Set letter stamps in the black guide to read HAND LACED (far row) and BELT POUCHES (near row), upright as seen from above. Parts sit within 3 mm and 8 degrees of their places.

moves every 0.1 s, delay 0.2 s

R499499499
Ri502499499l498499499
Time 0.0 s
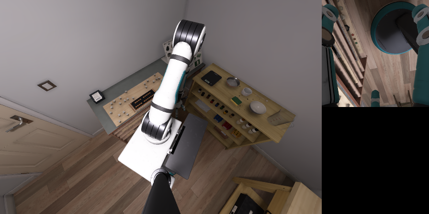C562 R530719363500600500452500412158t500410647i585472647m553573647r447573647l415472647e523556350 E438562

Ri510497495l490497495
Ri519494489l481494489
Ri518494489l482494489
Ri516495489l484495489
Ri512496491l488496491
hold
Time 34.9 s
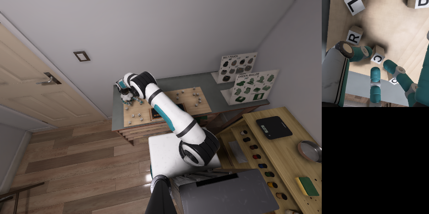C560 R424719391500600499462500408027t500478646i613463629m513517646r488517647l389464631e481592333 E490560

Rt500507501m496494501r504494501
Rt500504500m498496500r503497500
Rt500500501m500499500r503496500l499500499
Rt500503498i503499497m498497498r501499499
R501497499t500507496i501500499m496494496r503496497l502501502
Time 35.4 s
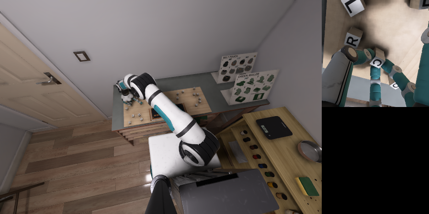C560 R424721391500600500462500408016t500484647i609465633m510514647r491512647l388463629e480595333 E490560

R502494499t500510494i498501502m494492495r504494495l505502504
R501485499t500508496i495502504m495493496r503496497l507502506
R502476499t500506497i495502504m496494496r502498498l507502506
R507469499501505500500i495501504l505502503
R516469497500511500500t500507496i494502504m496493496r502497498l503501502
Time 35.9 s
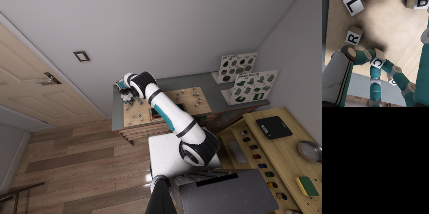C560 R425717391500600500462500408013t500485646i605466636m509514647r493510645l395466637e481593333 E490560

R529475496500522500500t500508496m495492496r503496498l503501502
R543484495500533500500t500509495i497501502m495491495l506502504
R554492494500542500500i496501502
R560497493500547500500i496501502l504501502
R562499492499550500500l502501501
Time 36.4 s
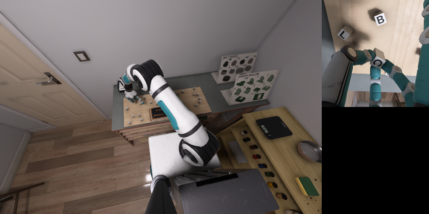C560 R439705389500600500429500429013t500485646i598468641m509514647r492510645l402468641e487576331 E490560

R563499492499550500500i496501502l502501501
R563499492500550499500i496501502l503501501
R563499492500550499500
R562498492500550499500i497501501l503501501
R562498492500550500500l503501501
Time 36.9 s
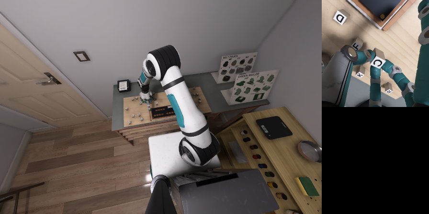C560 R471705385500600500401500514013t500485646i592470644m509514647r492510645l407470644e502562332 E490560

R562499492500550500500
R563499492499550500500
R563499493499550499500
R562499493500549499500
R556501493500544499500
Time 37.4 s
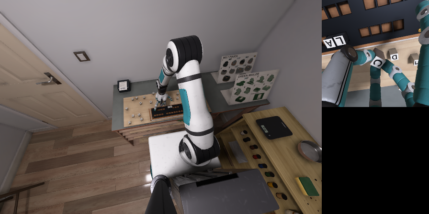C560 R504705381499600500452500588013t500485646i590471645m509514647r492510645l411471645e518555333 E490560

R548502493500538500500
R534505495500528500500i499500500r504497498
R521508497500517499500
R510513499500507499500
R503515499
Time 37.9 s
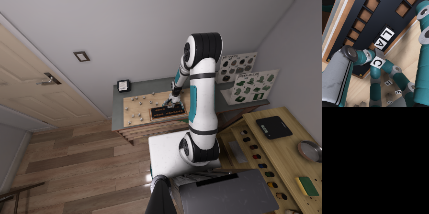C560 R528707378499600500518500598013t500485646i589471645m509514647r493510646l411471645e532552334 E490560

R500513499500500500500m494490494
R500507499
R501503499
hold
hold
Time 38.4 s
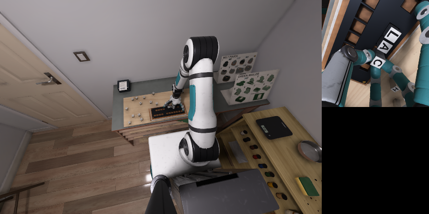C560 R530714378500600500522500598013t500485646i589471645m509513647r493510646l411471645e534557338 E490560

hold
R501500499
R501501499500499500500
hold
R500501499
R500503499
R501504499
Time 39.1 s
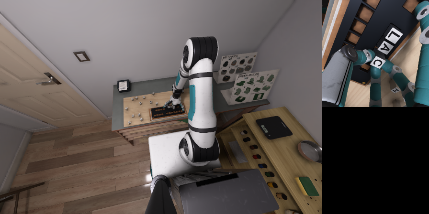C560 R530714378500600500521500598013t500485646i589471645m509513647r493510646l411471645e533558338 E490560

hold
hold
Rt500508496r503498498
hold
hold
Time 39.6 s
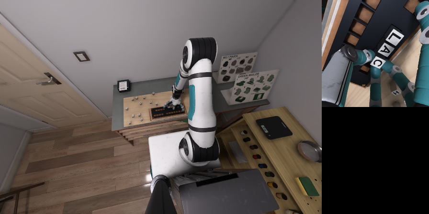C560 R530716378500600500521500598013t500485646i589471645m509513647r493511646l411471645e533559339 E490560

R501501500
R501503500t500506497m495492495r502498499
Rt500502499m498497499r501499500
R500501499t500499500m500501500r500501500
Rr500501500
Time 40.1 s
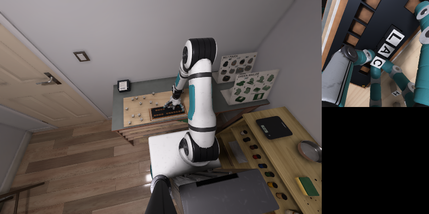C560 R530717378500600500521500598013t500485646i589471645m509513647r493511646l411471645e533559340 E490560

R501498499m501501499r499501499
R501495499t500499500r499501500
R501491499t500497500i503499499m502502500r498503500l497499499
R500485499t500494500i510497495m503504500r496506501l490497495
R501482500500499500500i513496493m502503500r496506501l484495491
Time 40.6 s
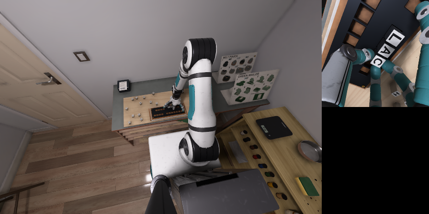C560 R530716378500600500521500598017t500483646i589471645m511515647r492512646l411471645e533559340 E490560

R505485503500495500500i513496492l485495490
R510490509500490500500i512496491r498502500l488496491
R519493518500481500500i510497492l492497493
R527496526500472500500i508498494l494498495
R534498534500464500500
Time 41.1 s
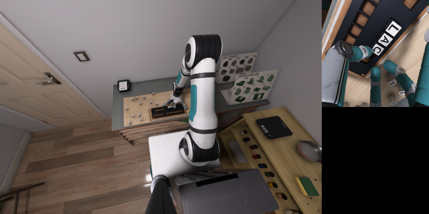C560 R532709380500600500514500599029t500478646i604466636m513518647r488518647l394466635e535555336 E490560

R538499538500459500500i503499498
R540499540500457500500
R540499539501456500500
R540499539501456500500
R539499539501457500500
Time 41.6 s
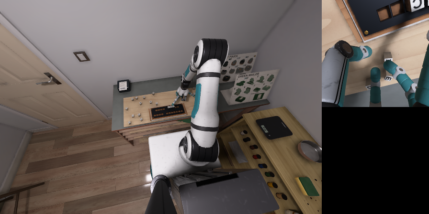C560 R549708398500600499450500587029t500477646i613463629m513518647r487518646l387463629e545561341 E490560

R539500539500457499500
R539500539501456499500
R539499539501456500500
R539499539501458500500
R535501535501461499500
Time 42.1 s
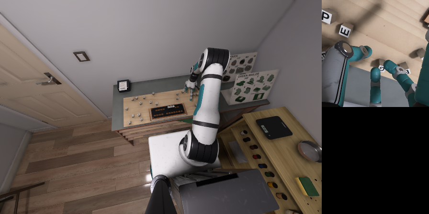C560 R570709419500600499403500524029t500477646i613463629m513518647r487518646l388463630e555575348 E490560

R530504530501466499500
R521509521501476500500
R512514513501486500500
R505513505501493499500
R502509501
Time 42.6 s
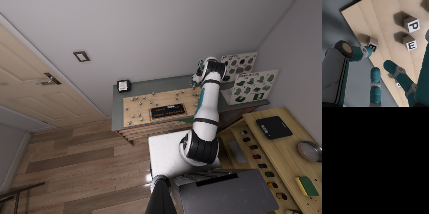C560 R587711436499600499408499460029t500477646i613463629m513518647r487518646l388463630e563594353 E490560

R500504499
hold
hold
hold
hold
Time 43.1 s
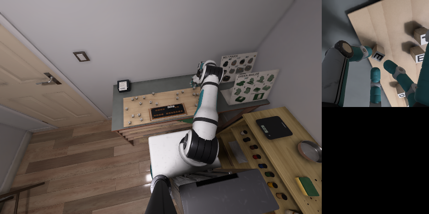C560 R589716438500600500411500455029t500477646i613463629m513518647r487518646l388463630e564600354 E490560

hold
R498498499
hold
hold
R500499499
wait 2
R500502498
R499506498t500501500m499498500r501499500
R499510498m500499500r500499500
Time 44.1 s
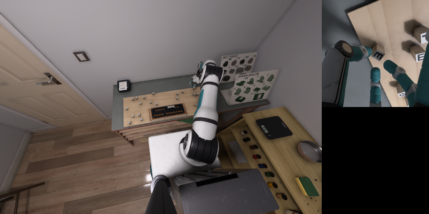C560 R589715438500600500411500455029t500477646i613463629m513518647r487518646l388463630e564599354 E490560

R499512498t500504498i499500501m498496498r502497498l501500501
R499509498t500502500i500500499m499498500r501498500l500500499
R500504499t500505501m497496501r503496501
Rt500507501i501500499m495494501r504494501
Rt500504500m497496500r503496500
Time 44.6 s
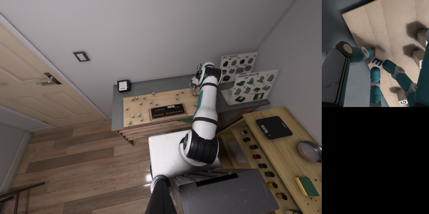C560 R588721437500600500411500455024t500480645i612463630m512516646r488516645l388464630e564603354 E490560

Rt500501500m499499499r503495500
Rt500504497i502499498m498496497r501498498l496499497
R499498499t500508496i499500500m496493496r503496497l499500499
R499494499t500508496i495501504l503501503
R500485499i494502505l506502505
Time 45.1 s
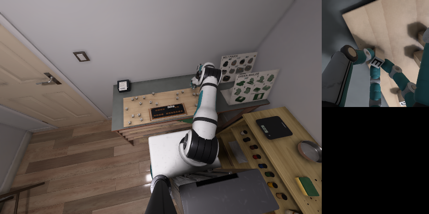C560 R588721438500600500411500455016t500483647i610464631m510514647r491511647l391465633e564603355 E490560

R499476498500501500500i495502504m496493496l506502505
R496470494500506500500i497501502l506502505
R490469488500512500500t500508496i498501501m495492495l506502505
R481475478500522501500m495491495r504496497
R472484469500533501500t500510495l502501502
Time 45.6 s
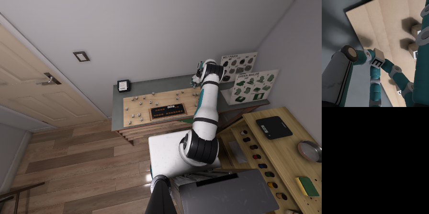C560 R588713437500600500409500458014t500485646i600467640m509513647r492511646l396466637e563595353 E490560

R465492461499542500500i503499498
R462496457499546500500m495490495
R462499456499547500500t500509495
R463499456500547500500
R462499457500546500500
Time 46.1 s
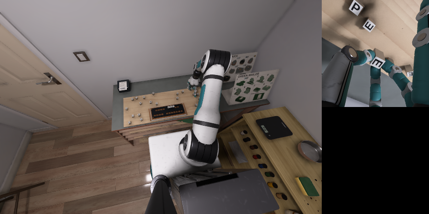C560 R573705420500600500402500519014t500485646i596469642m510513647r492511646l401468641e556573347 E490560

R462499457499546501500
R463499458499546501500
R465499459500546501500
R466500460500544500500
R467501462499541500500
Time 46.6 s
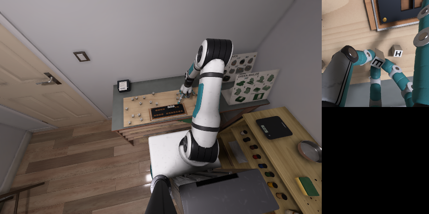C560 R552705398500600500450500587014t500485646i597468642m510513647r492511646l402469641e546559339 E490560

R471502467499536501500
R480505476500526501500
R489509485500516501500
R496514493m494489493
R500515498
